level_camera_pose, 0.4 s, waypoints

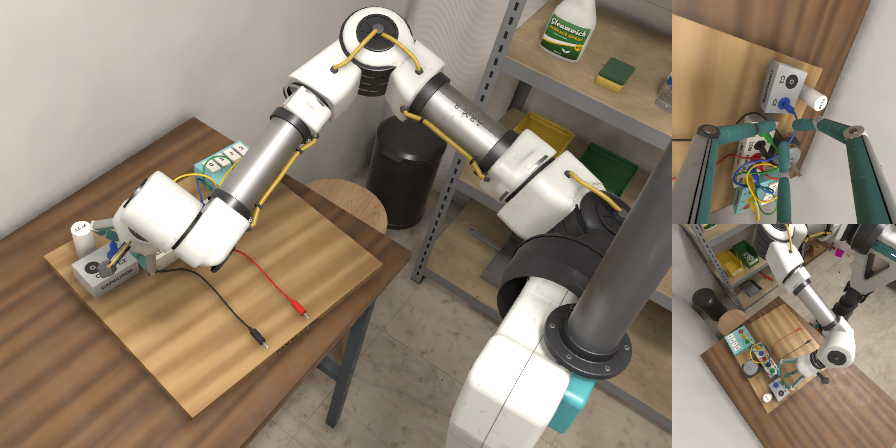R -229 851 696, -31 81 49, -45 -58 68, 26, tips 0 -19 199, 17 10 199, -17 10 199. Camera 1807, 10 74 67, 99 -13 0
R443713424469581549455442568026t500500500i500500500m500500500

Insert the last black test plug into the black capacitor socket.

R465710414499600508440493580026i499500500
